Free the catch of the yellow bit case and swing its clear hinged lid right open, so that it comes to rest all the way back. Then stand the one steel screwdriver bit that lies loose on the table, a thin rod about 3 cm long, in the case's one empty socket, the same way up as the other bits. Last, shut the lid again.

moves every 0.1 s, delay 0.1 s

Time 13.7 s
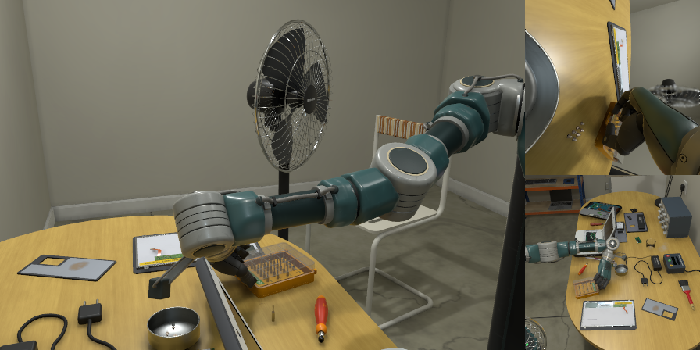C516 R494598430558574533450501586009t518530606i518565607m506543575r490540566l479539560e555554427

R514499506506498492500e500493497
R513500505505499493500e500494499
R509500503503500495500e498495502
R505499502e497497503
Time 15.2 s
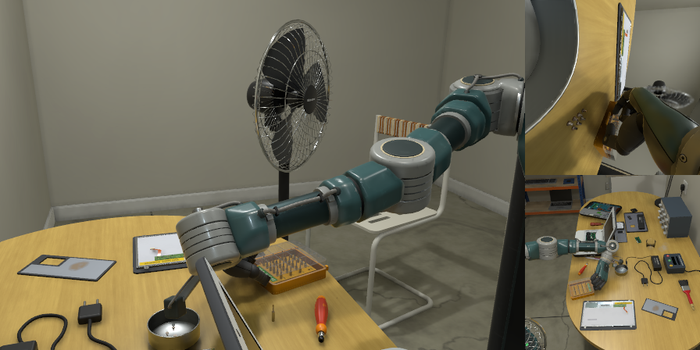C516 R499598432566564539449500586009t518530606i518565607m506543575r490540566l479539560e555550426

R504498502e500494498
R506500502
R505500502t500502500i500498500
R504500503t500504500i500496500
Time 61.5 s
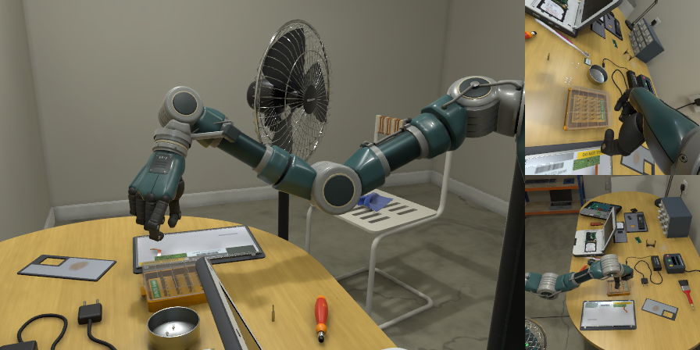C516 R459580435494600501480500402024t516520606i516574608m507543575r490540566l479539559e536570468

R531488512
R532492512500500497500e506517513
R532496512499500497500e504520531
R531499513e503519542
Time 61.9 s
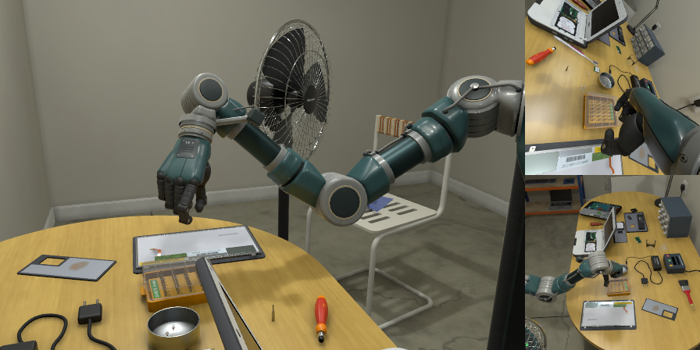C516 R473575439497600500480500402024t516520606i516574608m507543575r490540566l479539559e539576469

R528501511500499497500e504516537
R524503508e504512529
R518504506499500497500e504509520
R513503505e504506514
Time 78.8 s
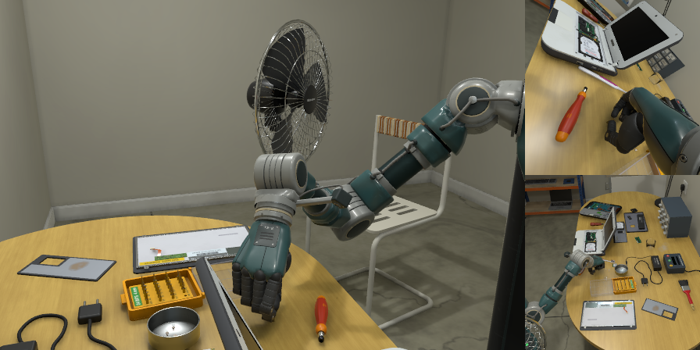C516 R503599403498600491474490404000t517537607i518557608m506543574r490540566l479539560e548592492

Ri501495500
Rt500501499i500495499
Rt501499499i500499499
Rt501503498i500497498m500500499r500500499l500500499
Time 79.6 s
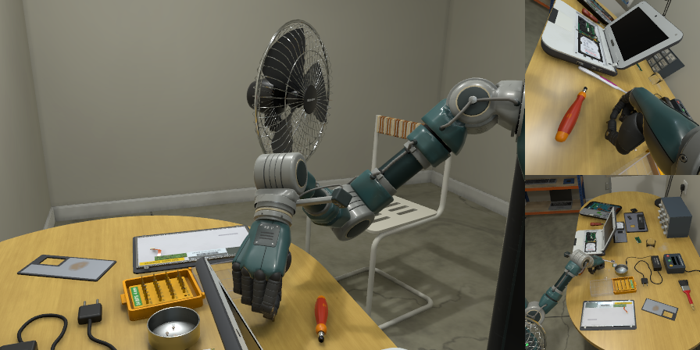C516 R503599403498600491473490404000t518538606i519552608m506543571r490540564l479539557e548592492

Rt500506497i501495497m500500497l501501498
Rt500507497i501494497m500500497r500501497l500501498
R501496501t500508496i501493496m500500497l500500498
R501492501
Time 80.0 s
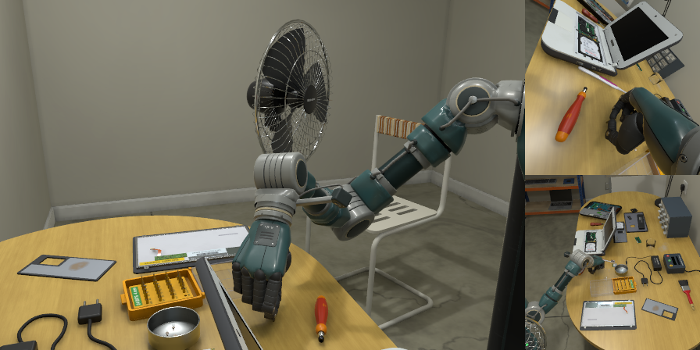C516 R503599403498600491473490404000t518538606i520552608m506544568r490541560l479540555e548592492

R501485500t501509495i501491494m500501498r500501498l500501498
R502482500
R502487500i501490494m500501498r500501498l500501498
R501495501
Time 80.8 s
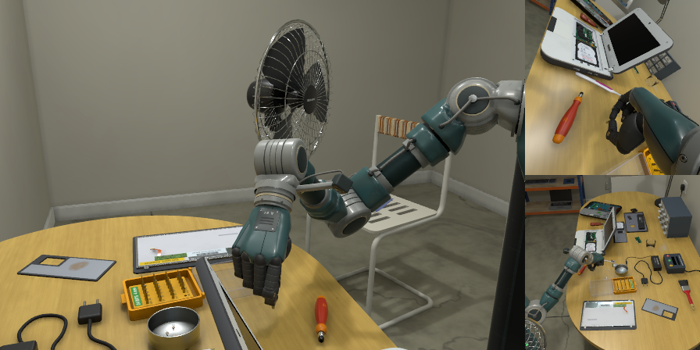C516 R503593404498600491474490404000t516538606i520552608m506545563r490542556l478541551e546590491

hold
hold
R491497503502500500500
R479496505504499499500
R465493508507498498500
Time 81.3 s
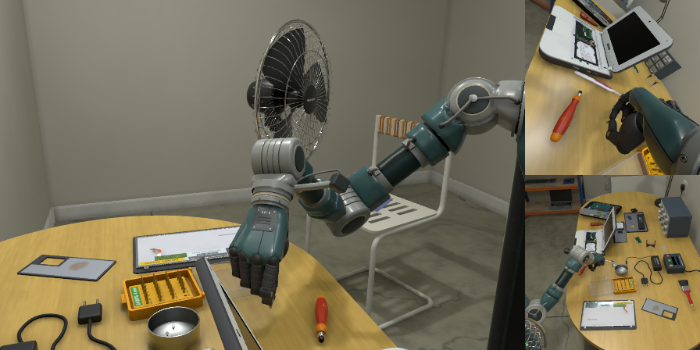C516 R501593404498600492474492404000t516538607i520552608m506545563r490542556l478541551e545589491

R458493510509498497500
R452492512510498498500
R452493512510498498500
R453496513510498498500
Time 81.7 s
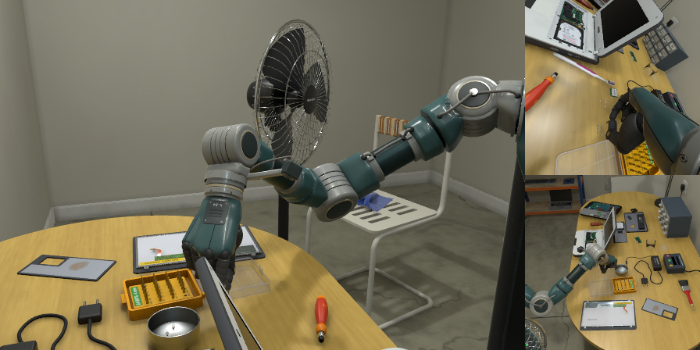C516 R484591409502600505477505403000t516538607i520552608m506545563r490542556l478541551e537578485

R457500515509498498500
R472506513
R488508510
R498507506
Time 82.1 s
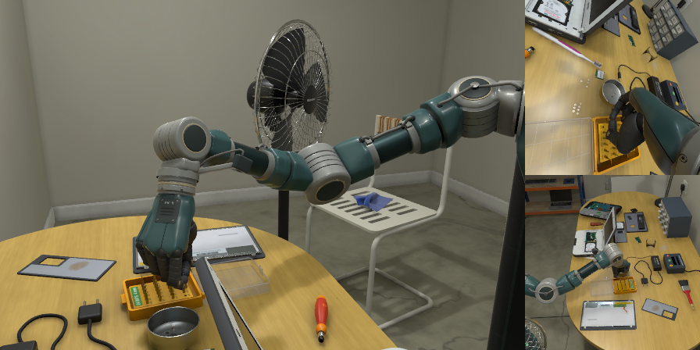C516 R469592414505599514479515403000t516538607i520552608m506545563r490542556l478541551e531565477

hold
R502500500501500501500
hold
hold
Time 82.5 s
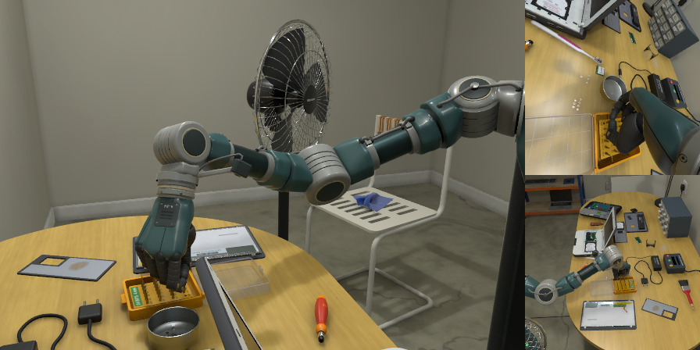C516 R469593415504599515479516403000t517538607i520552608m506545563r490542556l478541551e532566478

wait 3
R502502502
R502506503501499501500
R502506503502499501500
R502503501
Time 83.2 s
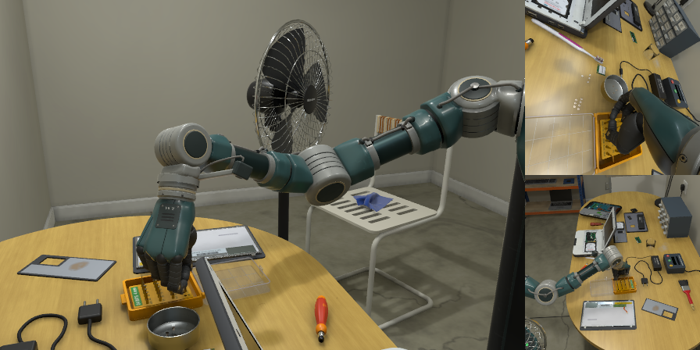C516 R469594416504599516479516403000t517538607i520552608m506545563r490542556l478541551e532567478

R502501500
R502501500
R501501500
hold
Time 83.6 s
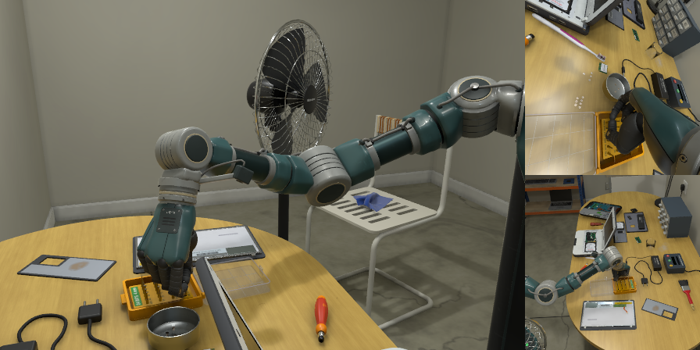C516 R469596416503598517480517404000t517538607i520552608m506545563r490542556l478541551e532567478

R501500499
hold
R501499499499500500500t503510495l500501499
R501499500498500500500
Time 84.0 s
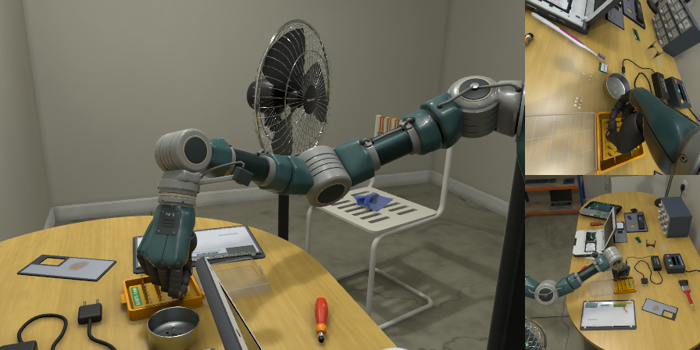C516 R469596416503598517480517404000t517538607i520552608m506545563r490542556l478541551e532567478

R502499500497500501500
R502500502495500501500
R502500502494500502500
R502500503493500502500
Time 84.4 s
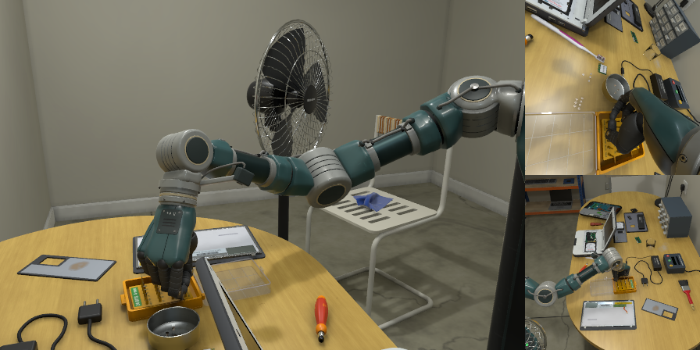C516 R469596415502599513480513403000t517538607i520552608m506545563r490543556l478542551e532568480

hold
hold
hold
hold
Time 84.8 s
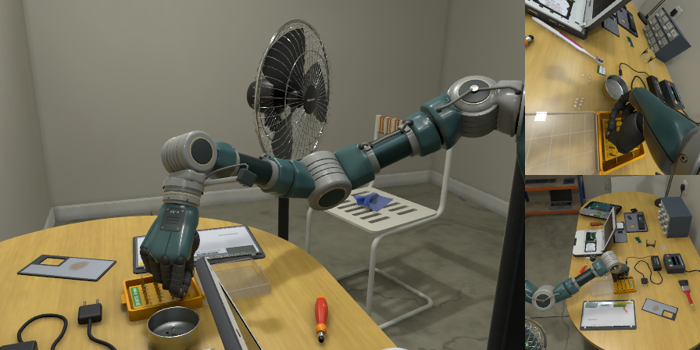C516 R469596416501600507479507402000t517538607i520552608m506545563r490543556l478542551e533571483

R501500501496500501500
R502499502492500501500
R502499503490501502500
R502499503491502502500
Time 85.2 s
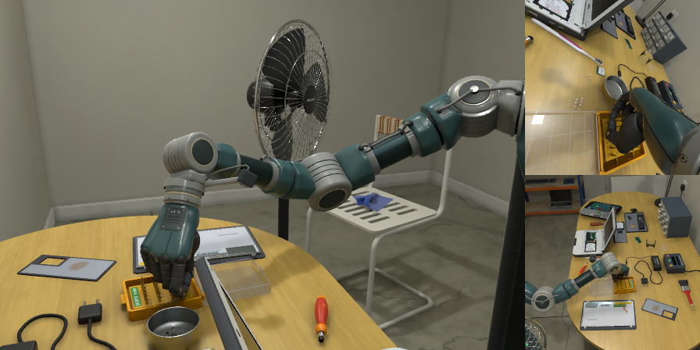C516 R469596416500600502479502402000t517538607i520552608m506545563r490543556l478542551e534572485

R502500503493504502500
R502499502494504502500
R502499501497503501500
hold
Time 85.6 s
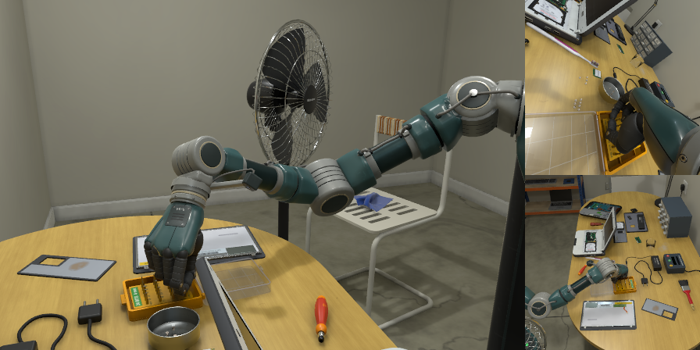C516 R469596416496600492475491404000t518538607i520552608m506545563r490543556l478542551e536577489

R501499500
hold
hold
hold
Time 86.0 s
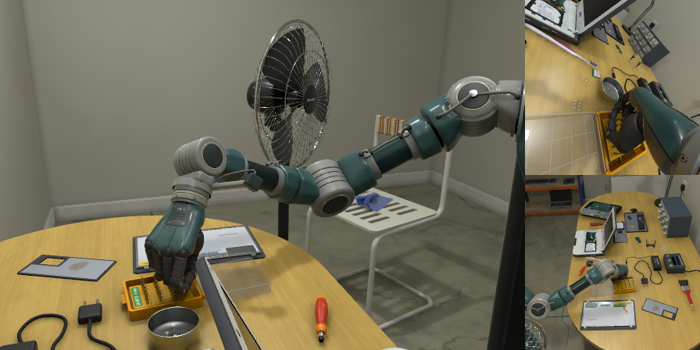C516 R469596416497600491474490404000t518538607i520552608m506545563r490543556l478542551e537577490

hold
hold
hold
hold
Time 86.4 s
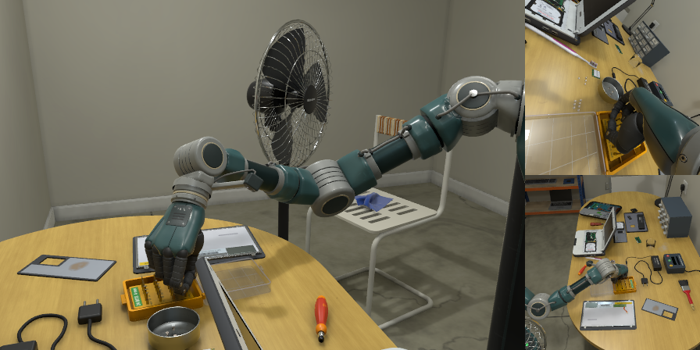C516 R469596416496600491474490404000t518538607i520552608m506545563r490543556l478542551e537577490

Rt501505498i500495497
Rt499500500i500499500
Rt500499500i500501500
Rt500498500i500502500
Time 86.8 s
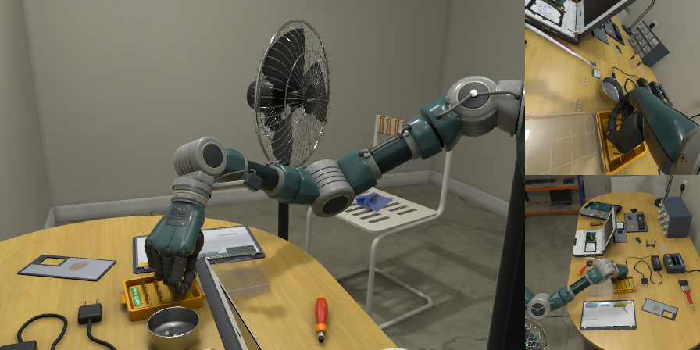C516 R469596416496600491474490404000t517538607i519552609m506545563r490543556l478542551e537577490

Rt500497500i500503500
Rt500497500i500503500
Rt500494500i499508500m500499504r500500503l501498503
Ri499506499m500500506r500499504l500499503
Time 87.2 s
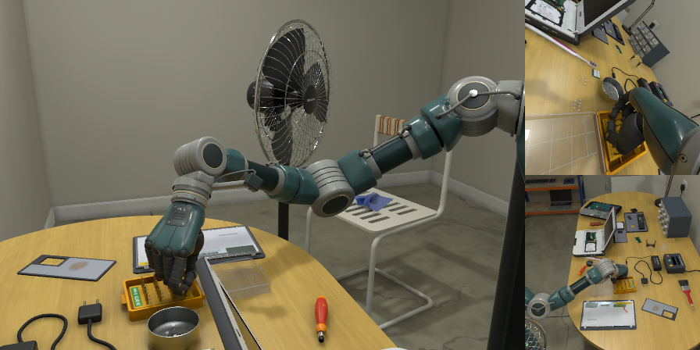C516 R469596416496600491474490404000t517535607i519555609m506545563r490543556l478542551e537577490

Rm500500506r500498507l501497504
Rt500501500m500500506l501499505
Rm500499505r500500503l500500503
Rr500500502l500500503
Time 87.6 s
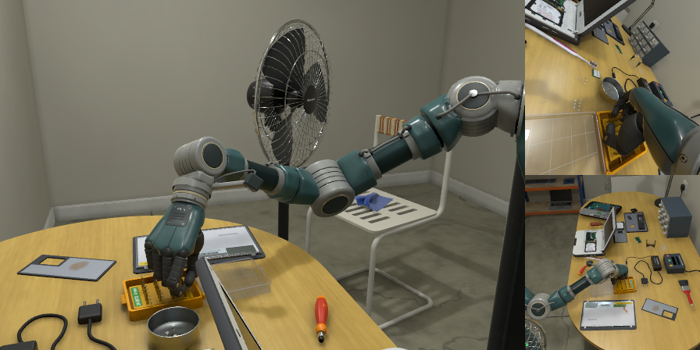C516 R469596416496600491474490404007t517531607i518561608m506544570r490541563l479539556e537577490

Rm500500502r500500502
Rl501499502
Rr500500502
hold
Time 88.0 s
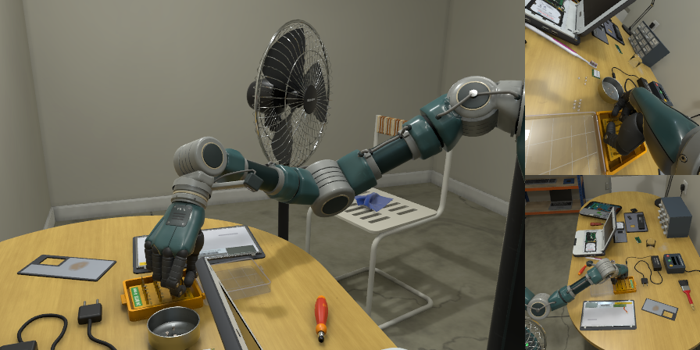C516 R469596416496600491474490404005t517533607i518561608m506543574r490541565l478539559e537577490

R502497501t500496499i499504500
R503486502500499501500t500494500i499507500
R507477505500496501500t500494500i499506500
R518479511500490502500
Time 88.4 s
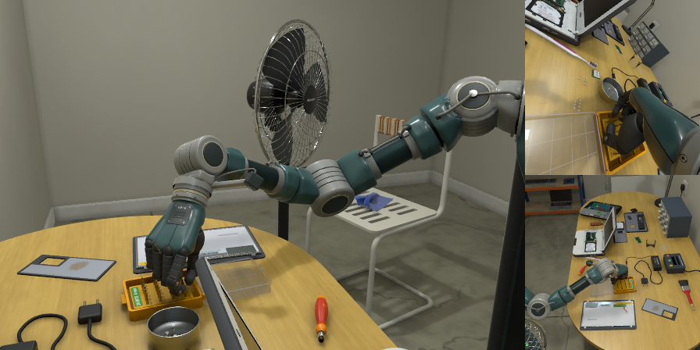C516 R469595416496600491475490404010t517530606i518565608m506543574r490541566l479539559e536577490

R528489517501484503500
R533498521502481504500
R533501522501480504500
R534505521501479504500e510511520
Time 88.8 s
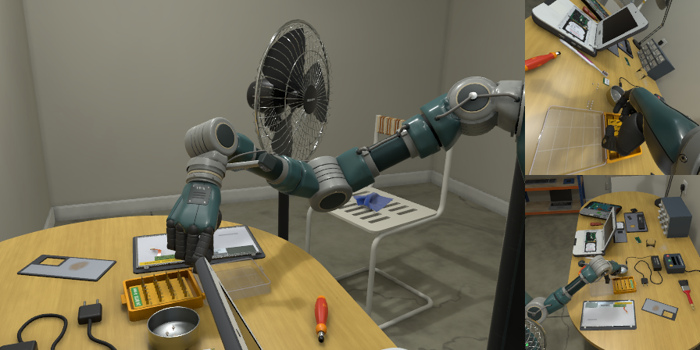C516 R478589422493599491493491401015t518526607i517568608m506543574r490541566l479539559e537577497

R534505521501479504500
R534506521502480503500
R532506520502481503500
R524504515501486502500
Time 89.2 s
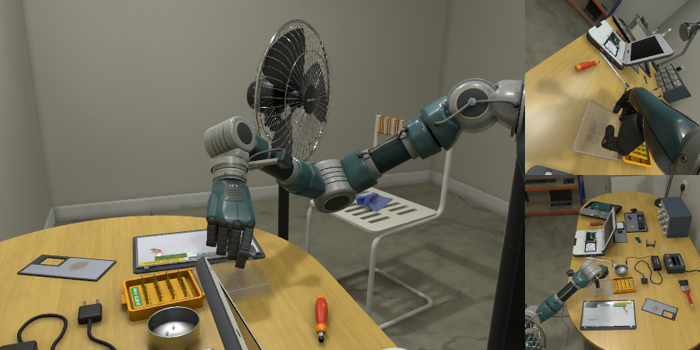C516 R491591430490599490521493403015t518526607i517568608m506543574r490541566l479539559e541581506

R515502510501491501500
R507501505
hold
hold
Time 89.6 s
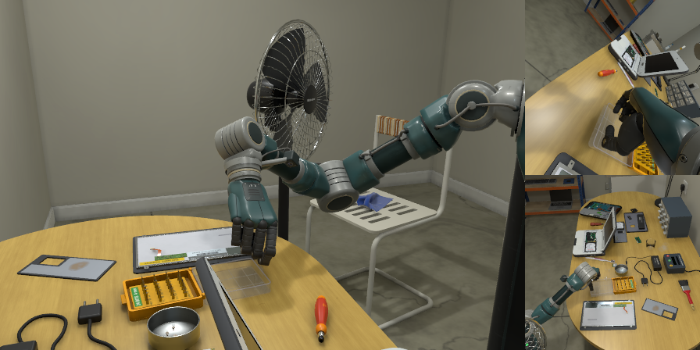C516 R497592435489599490535495407015t518526607i517568608m506543574r490541566l479539559e543583510

hold
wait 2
R504506502
R507512503
R506514503
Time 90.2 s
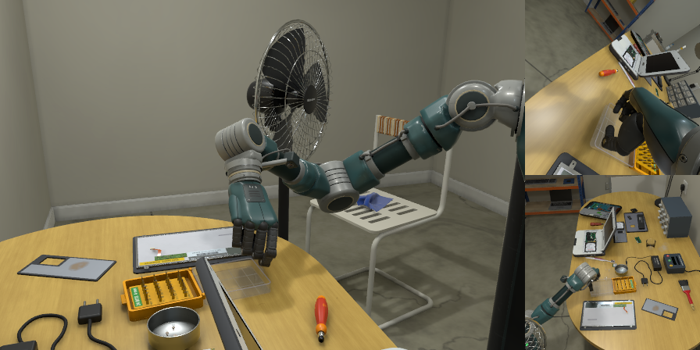C516 R498594435489599490535495407015t518526607i517568608m506543574r490541566l479539559e544583510

R503509501
R501506500
R501503500
hold
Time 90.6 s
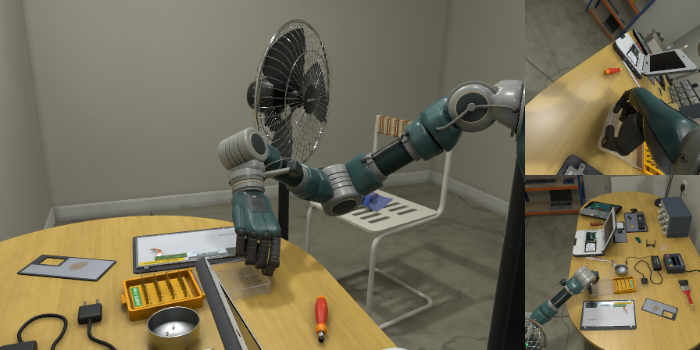C516 R499598435489599490535495406014t518526606i517568608m506543574r490541566l479539559e546586511

hold
Rt500505500i501495500
hold
Ri500495500
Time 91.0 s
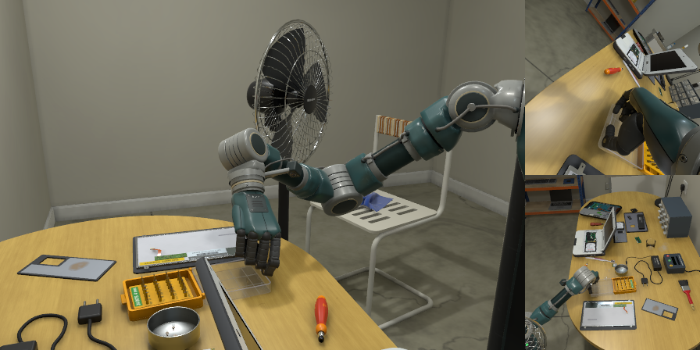C516 R499598435489599491535495406011t517528606i518565608m506543574r490541566l479539559e546586511

Ri500495500
Ri500497500
Rt500501501i500501500
Rt500503500
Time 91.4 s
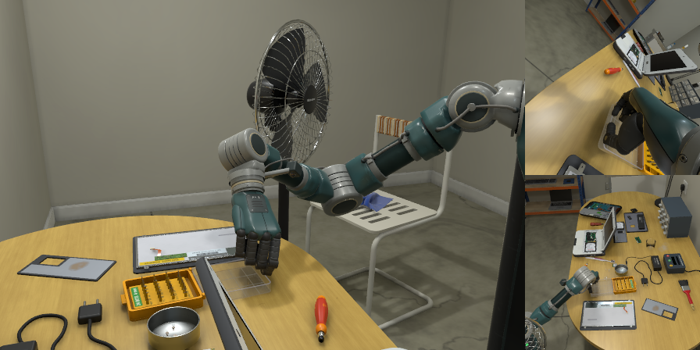C516 R499598435489599490535495407006t517532606i518561608m506543574r490541566l479539559e546586511

Rt500504500
hold
Rt500503500
Rt500499500i500498499r500500499
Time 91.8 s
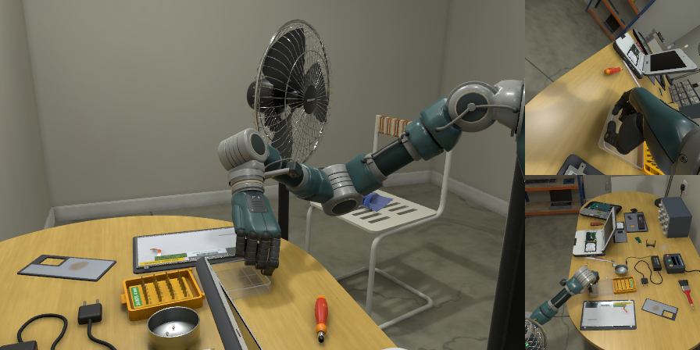C516 R499598435489599490535495406004t517535606i518563608m506543574r490541566l479539559e546586511

Rt501501499i501495498m500500498r500500498l500501499
Rm500500497r500500497l500500498
Rm500500497r500500497l501500497
Rt500502499m500500497r500500497l501500497
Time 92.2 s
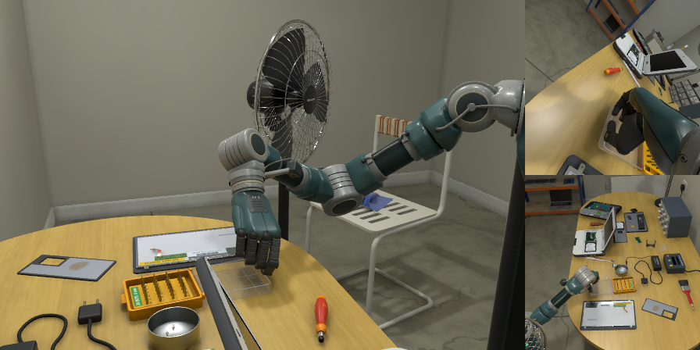C516 R499598435489599490535495407003t518535606i518561607m507543572r490541564l479539558e546586511

Rm500500497r500500497
Rt500503499m500500497
Rr500501498l500501499
R501496501
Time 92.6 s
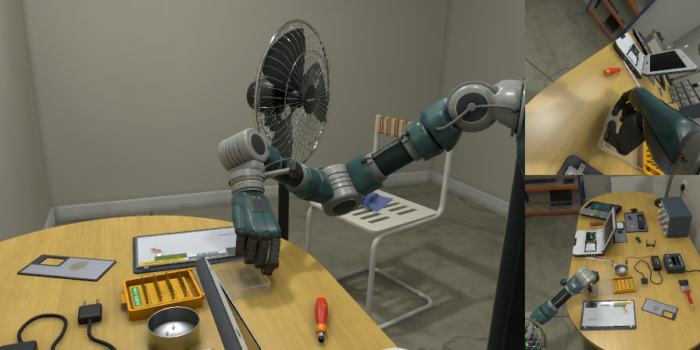C516 R499598435489599490535495407003t518535605i518561607m507544568r490541561l479539555e546586511

R501491501501499498500
R499482500501499496500
R496475498502500494500t500504498i500496499m500501499r500500499l500500499
R492469496503500493500m500501498r500501498
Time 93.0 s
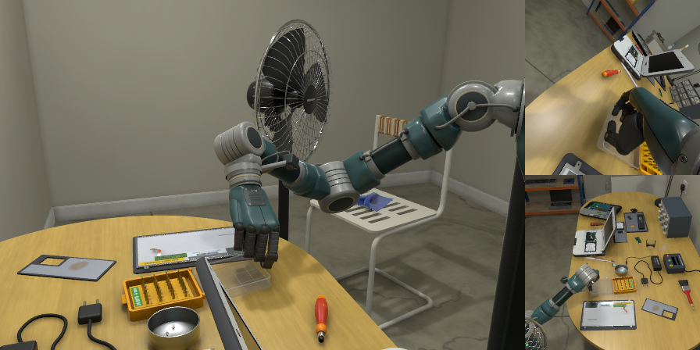C516 R499593435493599491536495407002t518535606i518561607m507544568r490541560l479540554e544584510

R489467494504499492500t501505497i501495498m500501497l500501498e476468485
R483466493504499491500r500501498e475461484
R479467492503500490500i501495498m500500498r500501498l500501498e475457481
R475471491503500490500m500500498e479459473
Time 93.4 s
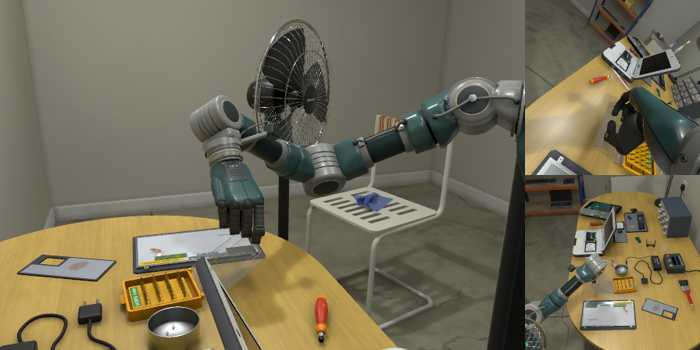C516 R493581433505600497536495407003t518535606i518561608m507545564r490542558l478541552e535572504

R473476490504500491500
R473480490504500492500
R474485489503500493500
R476488490502500495500
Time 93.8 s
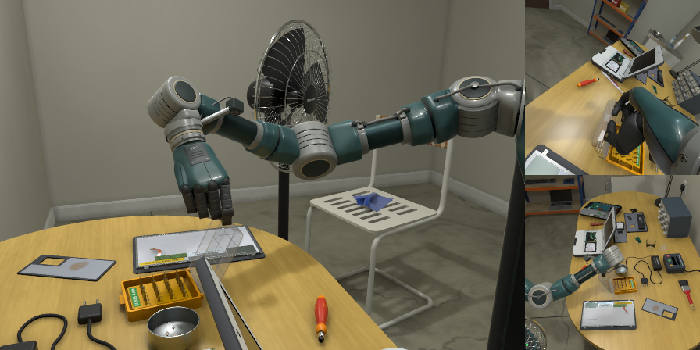C516 R483572429519598502535495407003t518535606i518561608m507545563r490543557l478542551e528556490

R480491491500500501500
R483494492498500508500
R485497493496500512500
R483498493495500513500
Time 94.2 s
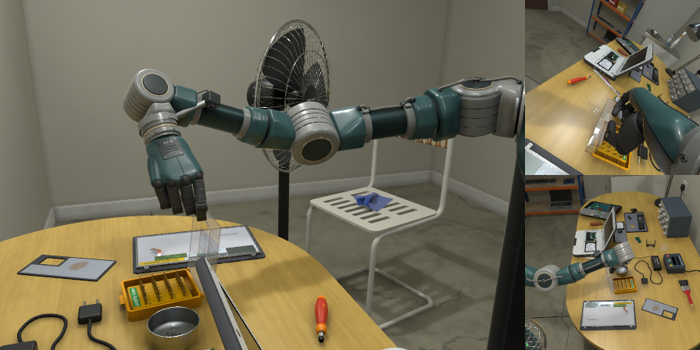C516 R474569426516599501535495407001t518536605i518559607m507545563r490543557l478542551e526545477

R478500491494501515500t500503500i501497499r500500499
R474504489493501517500
R473508488493501519500t499495503i499502502m500499512r500497510l501497508
R475511489493501519500t499498501i499500501m500499511r500497509l501498508
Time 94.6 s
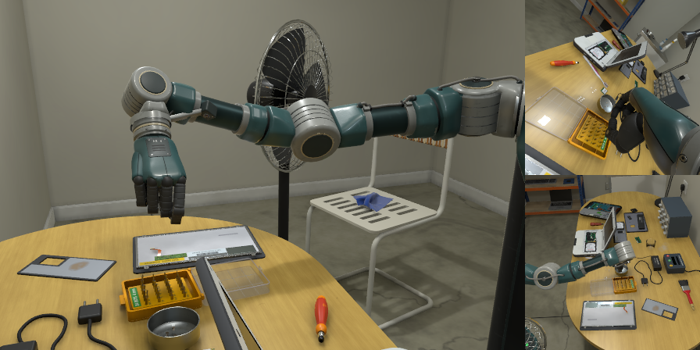C516 R463571422496600493535494407000t518540604i520555606m507545563r490543556l478541551e526543476

R480513491494501516500t499497502i499502502r500499508
R489509496496500509500t500502500i500499500r500500502
Rt500500501i500501501l500500501
hold
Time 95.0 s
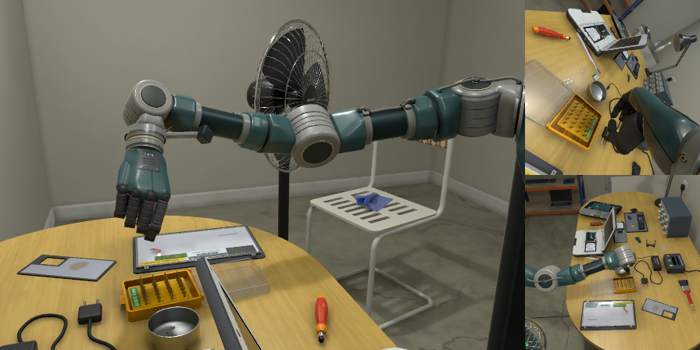C516 R455575419479597486536495407000t518538606i519556607m507544574r490540566l479539559e526546477

hold
R495509497498500506500
R487518494495501511500i500499500
R483526493495501513500
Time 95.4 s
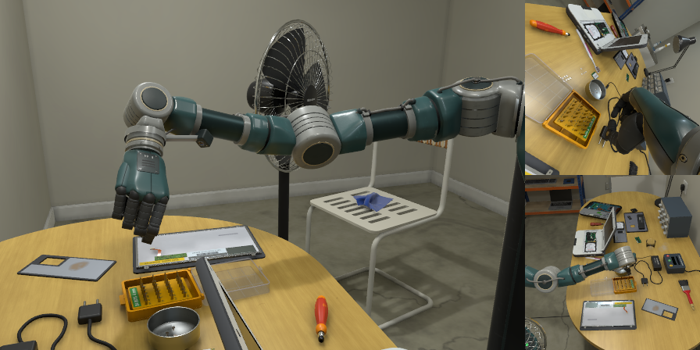C516 R453577418474595485536495407000t518538606i519557608m507544574r490540566l479539560e526547477

R485525494495501511500
R488526495496500510500
R490525496496500510500
R493523497497500509500
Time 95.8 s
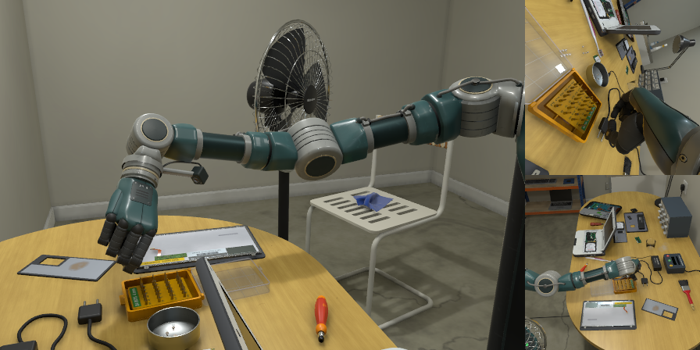C516 R445587415460589479536495407000t518538606i519556608m507544574r490540566l479539560e527552477

R495521497497501508500
R495513497496501508500
R494503497496500508500t500497500i500503500
R499485500498500504500t500491500i499509500
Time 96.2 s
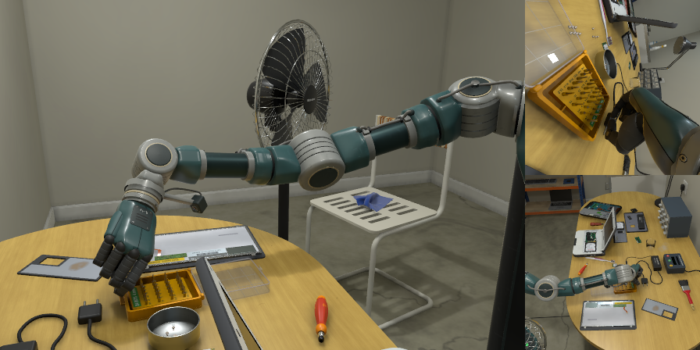C516 R442594414450583476535494407000t518538606i519556608m507544574r490540566l479539560e529558479

R506473502501500499500
R516475507504500492500
R522486509505500488500
R520495509505500489500
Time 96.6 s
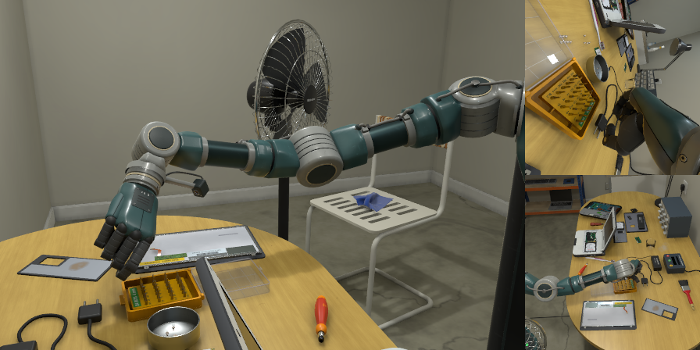C516 R445587415454586478536495407010t518529606i518565608m507544574r490540566l479539560e528557480

R513498506503499492500
R507499503
R504499501
hold
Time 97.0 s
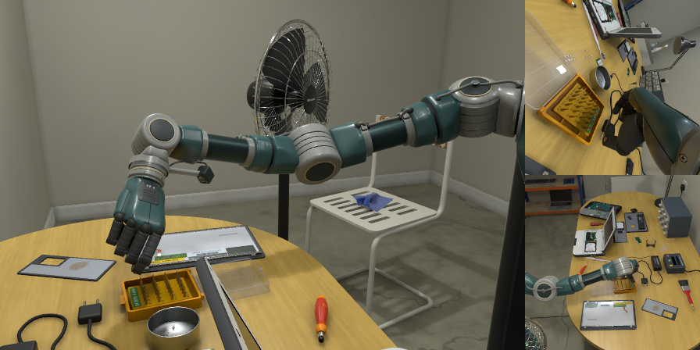C516 R449586416462590480536495407011t518529606i518565608m507544574r490540566l479539560e528556481

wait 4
R503499501
hold
hold
hold
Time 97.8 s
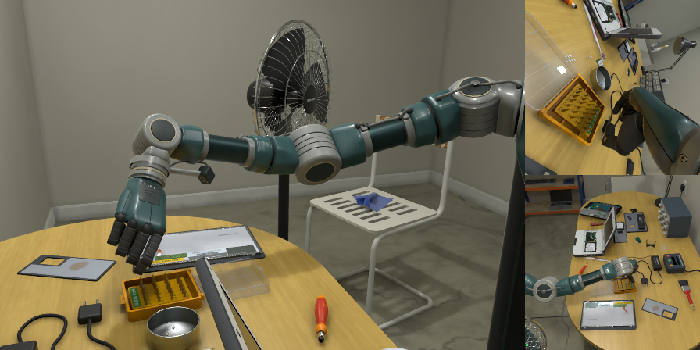C516 R449586417462590480536495407011t518529606i518565608m507544574r490540566l479539560e528557482

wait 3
R512499504501500498500t499497500i499502499
R524499508502500496500
R537500514503500493500t500498500i500502500
R545501517503500491500
